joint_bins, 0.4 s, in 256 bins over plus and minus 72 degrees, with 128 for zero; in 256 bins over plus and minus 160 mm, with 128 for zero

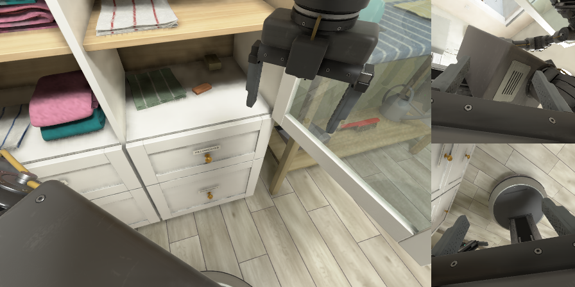R joints 154 -7 -116 98 -39 57 -152, 383 55 263, 0 0 -100, 0 -100 0, 110. L joints 24 79 -132 129 35 69 117, 88 247 33, 24 -87 43, 23 48 84, 95. Torso joints 453. Camera 119 38 463, 58 31 -76, 48 -88 0

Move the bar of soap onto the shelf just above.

128 128 128 128 128 128 128 255 109 99 156 131 176 99 171 220 128
